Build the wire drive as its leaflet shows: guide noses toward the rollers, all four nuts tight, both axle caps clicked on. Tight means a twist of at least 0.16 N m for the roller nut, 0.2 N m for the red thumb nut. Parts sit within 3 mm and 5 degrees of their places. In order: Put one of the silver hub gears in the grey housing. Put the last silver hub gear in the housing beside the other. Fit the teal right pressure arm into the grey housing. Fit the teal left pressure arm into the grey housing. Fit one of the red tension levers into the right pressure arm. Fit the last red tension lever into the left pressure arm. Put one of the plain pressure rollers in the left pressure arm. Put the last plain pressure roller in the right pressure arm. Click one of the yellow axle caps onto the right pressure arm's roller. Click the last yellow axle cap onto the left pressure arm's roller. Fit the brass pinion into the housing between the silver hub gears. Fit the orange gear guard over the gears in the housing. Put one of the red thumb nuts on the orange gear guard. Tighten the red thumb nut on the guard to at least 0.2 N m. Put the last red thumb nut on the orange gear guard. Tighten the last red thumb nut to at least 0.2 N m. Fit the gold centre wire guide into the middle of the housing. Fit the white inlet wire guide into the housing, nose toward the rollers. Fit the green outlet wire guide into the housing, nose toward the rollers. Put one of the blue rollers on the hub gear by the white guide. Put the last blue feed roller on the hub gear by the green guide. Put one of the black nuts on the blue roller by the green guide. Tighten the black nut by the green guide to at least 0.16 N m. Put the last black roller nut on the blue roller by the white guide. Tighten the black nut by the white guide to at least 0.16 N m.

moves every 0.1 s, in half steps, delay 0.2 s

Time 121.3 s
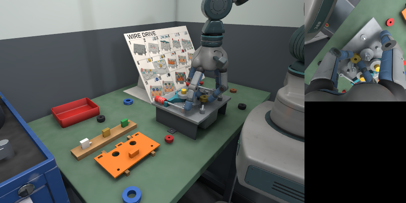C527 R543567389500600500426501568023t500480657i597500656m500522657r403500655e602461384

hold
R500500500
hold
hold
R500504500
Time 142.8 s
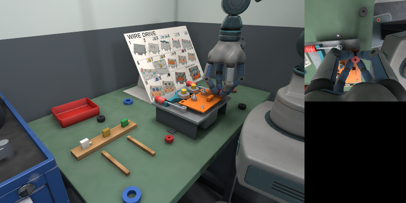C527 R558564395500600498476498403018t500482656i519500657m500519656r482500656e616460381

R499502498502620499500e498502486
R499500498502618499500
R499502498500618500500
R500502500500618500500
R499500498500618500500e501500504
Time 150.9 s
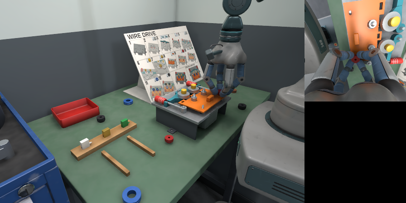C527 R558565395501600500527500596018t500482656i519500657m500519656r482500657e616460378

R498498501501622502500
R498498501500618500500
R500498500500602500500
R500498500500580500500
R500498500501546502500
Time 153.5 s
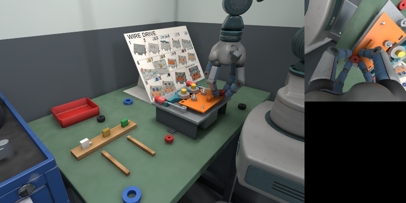C527 R558564395500600500423500564034t500473658i526500658m500527657r474500658e617460382

R500500500500380500500
R500500500502378499500e499500498
R500500500502378499500
R502500499500378500500
R500500500500380500500e500500497
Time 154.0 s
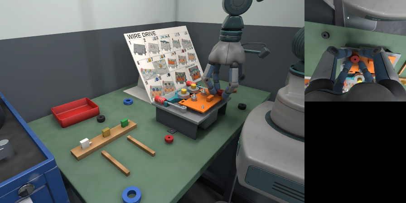C527 R557564395500600500404500472034t500473658i526500658m500527657r474500658e617460382

R498500501500380500500
R500498497500380500500e499500496
R500500500500378500500
R500500500500378500500
R500500500501378502500e500500497
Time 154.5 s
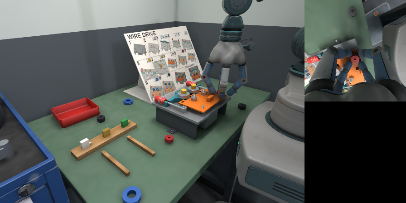C527 R557564395500600499491499400034t500473658i526500658m500527657r474500658e617460382

R500500500501382502500
R502500499500398500500
R498500501500420500500t500505500i495500500m500496501r506500500
R498500501500454500500
Rt500505500i495500500m500496500
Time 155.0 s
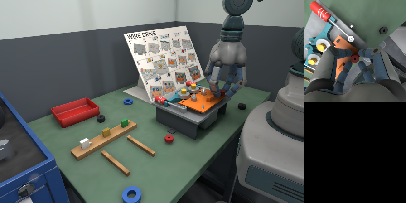C527 R558564395500600500575500434034t500473658i526500658m500527657r474500658e617460383

Rt500505500i495500500m500494500r506500500
R498500501500506500500t500505500i497500500m500494500r506500500
R500500500500526500500t500500499i500500499m500494500r501500500
R500500500500550500500t500511494i483500491m500484491r517500491
R500502500500582500500t500521488i467500480m500469480r532500479
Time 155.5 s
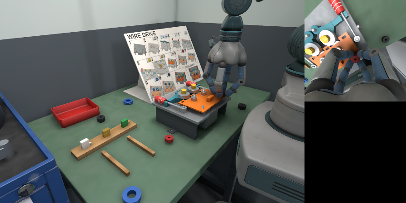C527 R558564395500600500585500447023t500480658i522500658m500521659r480500659e617460383

R500500500500608500500t500529481i458500469m500460468r542500467e498500488
R500498500500620500500t500528483m500461470r541500469
R500498500500620500500t500527483i460500471r540500469
R500498500500620500500
R500498500500622500500e497500487
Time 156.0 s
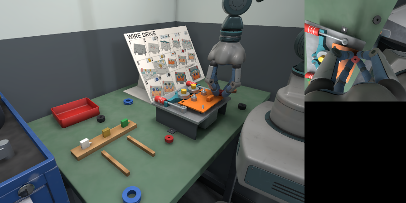C527 R558565395500600500517500401018t500481656i519500657m500519657r482500657e617460381

R500498500500622500500
R502498499500622500500
R500498500500620500500
R500498500500620500500
R499498498500622500500
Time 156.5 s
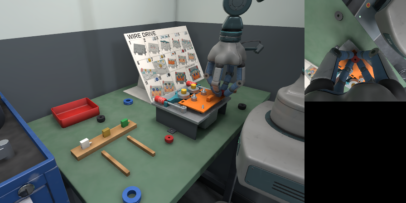C527 R558565395500600500421500439018t500481656i519500657m500519657r482500657e616460379

R499498498500622500500e501502502
R499498498498622501500
R499498498498620501500
R499498498500622500500e500498500
R499498498500622500500
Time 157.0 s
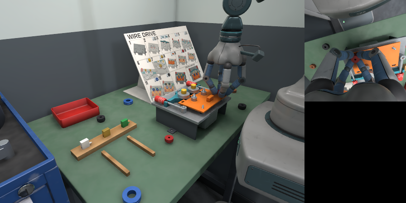C527 R558565395500600500405500532018t500481656i519500657m500518657r482500657e616460378

R499498498498620501500
R499498498498620501500e502498506
R499498498500620500500
R499498498500622500500
R499498498500622500500
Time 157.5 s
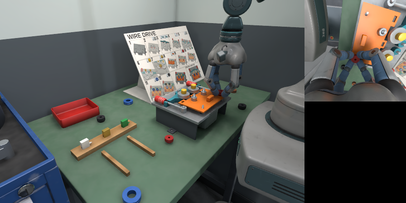C527 R558565395500600500484500599018t500481656i519500657m500519657r482500657e616460378

R497498500500622500500e501500504
R497498500500620500500
R498498501501618502500
R500498500501602502500
R498498501500580500500
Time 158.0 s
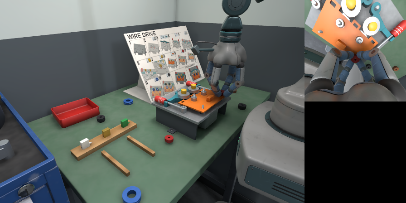C527 R558565395501600500580500560018t500481656i519500657m500519657r482500657e616461378

R498498501500546500500
Rt500526484i460499471m500461470r540499469
hold
hold
Rt500514493i478499488m500478487r523499487
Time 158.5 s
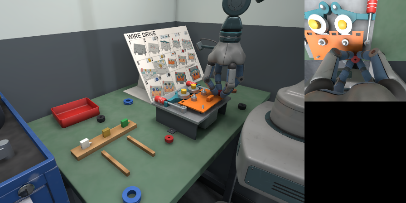C527 R558565395500600500600500506018t500481656i519500657m500519657r482500657e615461377

R500498500500496500500t500501500i501500500m500501500r501500500
R500498500500476500500t500498500i502500500m500502500r498500500
R500500500500450500500t500496500i504500500m500504500r496500500
R500500500500418500500t500494499i505500499m500505499r493500499
R500500500500394500500t500494500i505500500m500505499r493500499
R500500500500380500500t500497501i503500500m500503500r496500500
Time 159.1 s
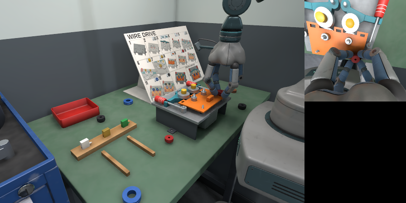C527 R558565395500600500596500530026t500478657i523500657m500523658r478500658e616461378

R500500500500378500500
R500500500499378498500
R500500500499380498500
R500500500500380500500
R500500500500378500500e501498502
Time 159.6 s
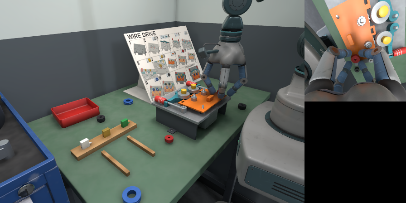C527 R558565395500600500520500598034t500474657i526500657m500526657r473500658e616460381

R500500500500378500500
R500500500500380500500
R498500501500380500500e500500500
R500500500500378500500
R502500499502378499500e499500496
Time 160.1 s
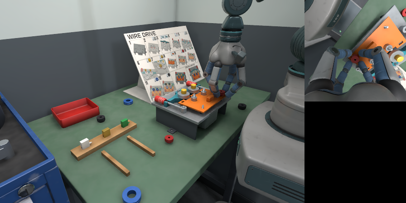C527 R558565395500600500423500564034t500474658i526500657m500526657r473500658e617460383

R500500500500378500500
R500500500500380500500e499498498
R500500500500380500500
R500500500500378500500
R500500500500378500500e500500497
